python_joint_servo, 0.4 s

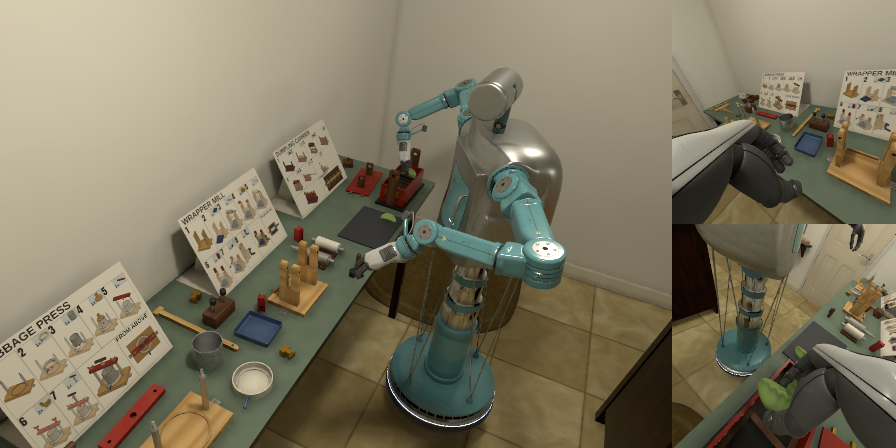R joints 75 106 -101 106 114 -67 -78, 185 -498 149, -31 -17 -94, 29 92 -26, 22, tips 15 20 124, 16 72 125, 7 43 69. L joints 40 89 -45 128 50 -49 94, 449 346 277, 24 -43 -87, -87 -50 0, 22, tips 15 -28 124, 21 -65 125, 4 -65 125. Torso joints 401. Base. Camera 624 1440 1175, -6 -82 -56, -100 3 7
right.servo_j([1.302, 1.855, -1.763, 1.854, 1.984, -1.173, -1.362])
right.gripper.move(0.022)
right.move_thumb(0.015, 0.020, 0.124)
right.move_index(0.016, 0.072, 0.125)
right.move_middle(0.007, 0.043, 0.069)
left.servo_j([0.690, 1.561, -0.782, 2.243, 0.877, -0.847, 1.642])
left.gripper.move(0.022)
left.move_thumb(0.015, -0.028, 0.124)
left.move_index(0.021, -0.065, 0.125)
left.move_middle(0.004, -0.065, 0.125)
torso.move(0.401)
base.move(0.000, 0.000, 0.000)

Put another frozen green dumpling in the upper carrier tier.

right.servo_j([1.291, 1.781, -1.805, 1.697, 2.041, -1.090, -1.321])
right.gripper.move(0.007)
right.move_thumb(0.017, 0.025, 0.124)
right.move_index(0.016, 0.067, 0.125)
left.servo_j([0.690, 1.562, -0.783, 2.243, 0.877, -0.846, 1.643])
left.move_thumb(0.015, -0.029, 0.124)
